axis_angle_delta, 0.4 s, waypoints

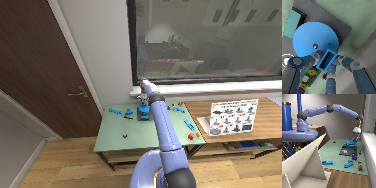R 681 61 906, -6 0 -100, 100 0 -6, 13, tips 0 -20 150, 6 9 146, -6 9 146. Base. Camera 24 145 1622, 75 -6 -66, -8 -100 0

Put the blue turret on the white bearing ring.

position: 0.0 -0.1 -0.2; rotation: 0.05 0.69 -0.72 0.6; gripper: 0.0; thumb: 0.0 2.6 -1.3; index: -1.0 -1.4 -0.9; middle: 0.9 -1.3 -0.7
base: 0.0 0.0 0.0
